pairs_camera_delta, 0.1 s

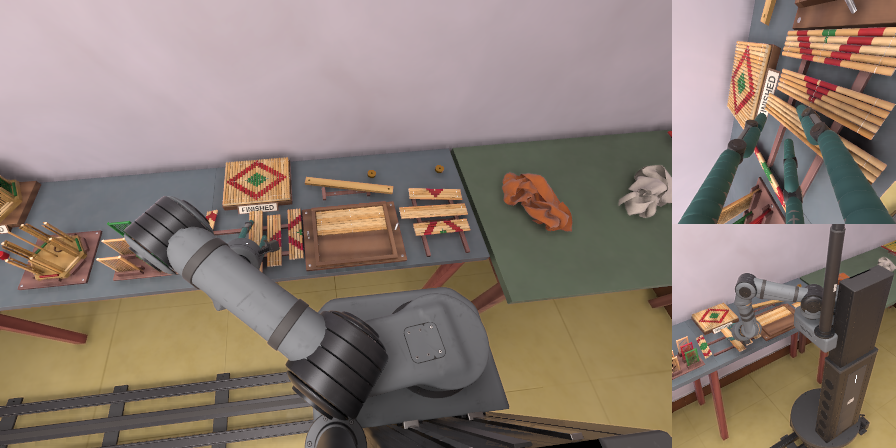R -249 32 917, -8 -35 93, 90 38 22, 55. Base. Head -6 61. Camera 871, 0 -49 -87

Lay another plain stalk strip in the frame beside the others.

position x=+0 y=+6 z=+10
